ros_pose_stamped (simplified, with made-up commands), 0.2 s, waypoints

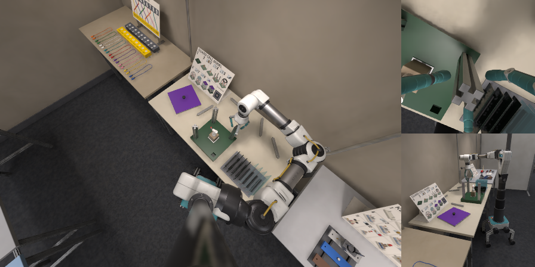R 477 -51 1082, -3 -5 -100, -40 -92 6, 58, tips 0 -35 199, 30 18 200, -30 18 200. Base. Head 24 69. Camera 29 16 1994, 33 15 -93, 40 -92 0
pose: {position: {x: 0.4774, y: -0.0506, z: 1.0815}, orientation: {x: 0.979, y: -0.202, z: -0.009, w: 0.027}}
gripper: {position: 0.0577}
thumb: {thumb_x: 0.0000, thumb_y: -0.0354, thumb_z: 0.1994}
index: {index_x: 0.0303, index_y: 0.0180, index_z: 0.2004}
middle: {middle_x: -0.0303, middle_y: 0.0178, middle_z: 0.2003}
base: {forward: 0.0000, left: 0.0000, turn_left: 0.000}
head: {pan: 0.415, tilt: 1.200}

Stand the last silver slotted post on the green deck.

pose: {position: {x: 0.4777, y: -0.0500, z: 1.1195}, orientation: {x: 0.979, y: -0.202, z: -0.010, w: 0.027}}
gripper: {position: 0.0593}
thumb: {thumb_x: 0.0000, thumb_y: -0.0358, thumb_z: 0.1988}
index: {index_x: 0.0316, index_y: 0.0185, index_z: 0.1995}
middle: {middle_x: -0.0310, middle_y: 0.0179, middle_z: 0.1994}
